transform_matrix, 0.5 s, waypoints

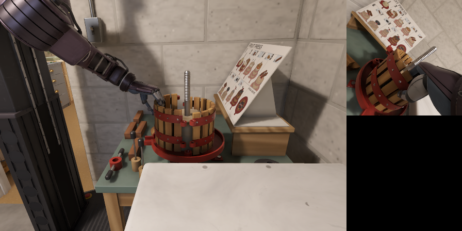R 435 -123 192, 30 -8 -95, 95 4 29, 7, tips 9 26 104, 16 45 104, 4 46 105, -10 48 102, -22 58 92. Base. Camera 523 -737 423, -5 92 -38, 100 4 -3
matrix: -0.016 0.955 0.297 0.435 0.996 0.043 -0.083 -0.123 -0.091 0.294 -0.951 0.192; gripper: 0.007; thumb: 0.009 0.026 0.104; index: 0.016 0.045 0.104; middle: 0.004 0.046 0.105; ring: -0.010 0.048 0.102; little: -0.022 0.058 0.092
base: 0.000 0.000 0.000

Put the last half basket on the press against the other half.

matrix: -0.016 0.953 0.302 0.435 0.995 0.044 -0.085 -0.123 -0.094 0.299 -0.950 0.180; gripper: 0.000; thumb: 0.012 0.041 0.099; index: 0.017 0.034 0.099; middle: 0.004 0.045 0.104; ring: -0.010 0.045 0.101; little: -0.021 0.058 0.092
